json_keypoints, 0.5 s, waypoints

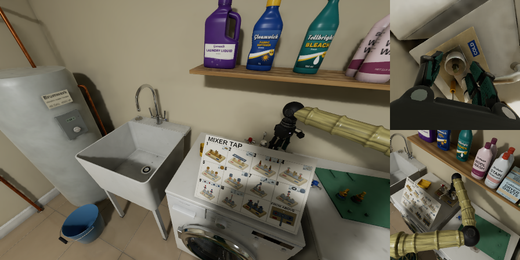R 680 -546 956, -1 -1 -100, -30 95 0, 62. Base. Camera 139 -11 1477, 83 -9 -56, -11 -99 0
{"arm": {"points": [680.7, -545.4, 1076.1, 692.3, -585.3, 956.3, 667.8, -506.7, 956.0]}, "base": [0.0, 0.0, 0.000]}

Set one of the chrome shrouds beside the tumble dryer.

{"arm": {"points": [680.7, -545.2, 1044.5, 692.6, -585.1, 924.6, 668.0, -506.6, 924.3]}}
